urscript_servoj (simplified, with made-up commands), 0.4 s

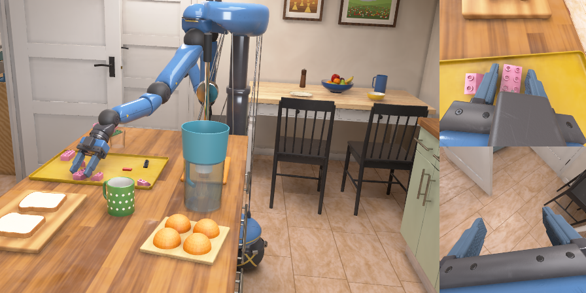R joints 55 -9 143 0 -87 152, 311 -540 100, 43 -60 -67, -54 -77 34, 94. L joints 69 51 38 -7 -38 9, 348 960 29, 20 74 -64, 96 -26 0, 46. Torso joints 664. Base. Camera -237 2289 599, 8 -95 -32, -99 -10 5
right: servoj([0.9524, -0.1507, 2.5016, 0.0009, -1.5208, 2.6608])
right: rq_move(0)
left: servoj([1.2036, 0.8851, 0.6580, -0.1232, -0.6714, 0.1630])
left: rq_move(129)
set_torso([0.664])
set_base([0.000, 0.000, 0.0000])

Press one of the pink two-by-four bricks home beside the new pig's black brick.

left: servoj([1.2039, 0.8878, 0.6489, -0.1241, -0.6653, 0.1641])
left: rq_move(255)
